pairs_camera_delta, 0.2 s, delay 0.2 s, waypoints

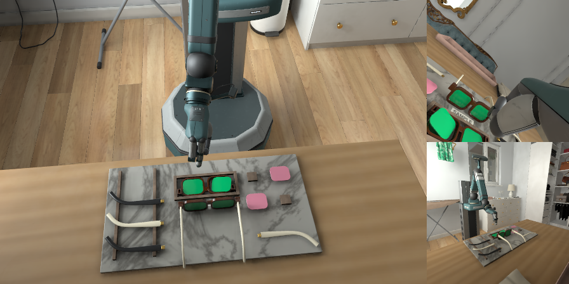R -36 46 879, -5 87 49, -11 49 -87, 0, tips 32 57 85, 17 52 126, 6 45 83. Base. Camera 846, 0 -58 -81

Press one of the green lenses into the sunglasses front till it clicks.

position x=+6 y=+5 z=+2 rotation rx=+0.2 ry=+0.0 rz=+0.0 thumb thumb_x=-10 thumb_y=-12 thumb_z=-4 index index_x=+0 index_y=-4 index_z=-1 middle middle_x=+0 middle_y=-2 middle_z=-8
